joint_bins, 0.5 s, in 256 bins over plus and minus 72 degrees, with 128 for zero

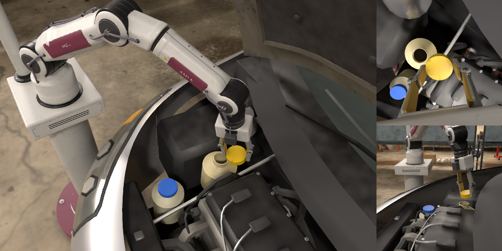R joints 59 53 64 11 55 -102, 412 -573 447, 21 -4 -98, 58 -80 16, 67. Camera -57 -956 1229, 39 54 -75, 83 -55 3

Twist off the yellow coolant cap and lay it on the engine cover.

132 136 114 131 123 205 112
